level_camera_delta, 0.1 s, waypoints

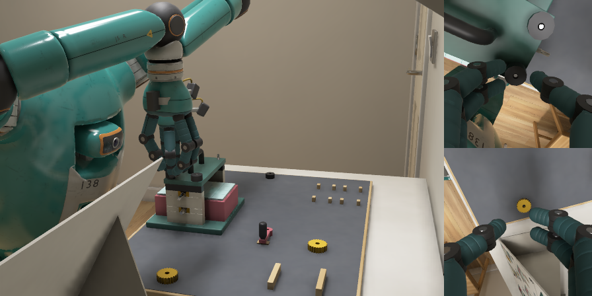R -95 275 886, 0 100 0, 86 0 -51, 24, tips 0 -21 146, 12 20 146, -12 20 147. L -112 335 1063, 1 100 0, 9 0 -100, 25, tips 0 21 145, 12 -20 146, -12 -21 146. Base. Camera 1285, -1 27 96, 100 2 0

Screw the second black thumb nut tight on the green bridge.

R500500501500500500499t500500500i500500500m500500500 L500499501500444500501t500500500i500501500m500500500 B500500500
